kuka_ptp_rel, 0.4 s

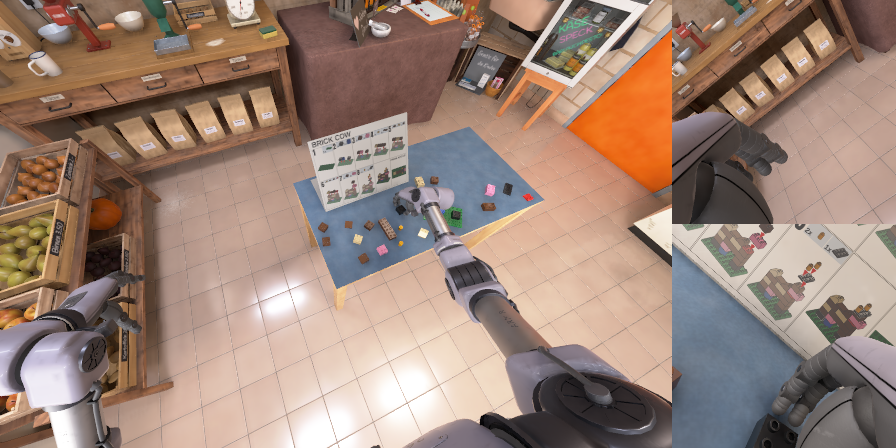R joints 27 25 52 40 -49 -30, 582 -484 21, 0 0 -100, 99 13 0, 41, tips 15 19 124, 23 75 126, 5 75 125, -11 40 66, -27 38 59. L joints 11 36 130 32 -97 22, 471 364 307, 0 0 -100, -100 0 0, 96, tips 15 12 123, 26 -105 124, 5 -106 125, -16 -106 122, -40 -102 103. Torso joints 528. Base. Head -23 62. Camera 219 -25 842, 43 -18 -88, -39 -92 0

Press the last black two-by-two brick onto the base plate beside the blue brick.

R: GRIP(30.8)
R: SET_thumb({thumb_x 0.1, thumb_y 5.0, thumb_z 0.0})
R: SET_index({index_x -1.5, index_y -8.1, index_z -0.5})
R: SET_middle({middle_x 0.0, middle_y -5.8, middle_z -0.5})
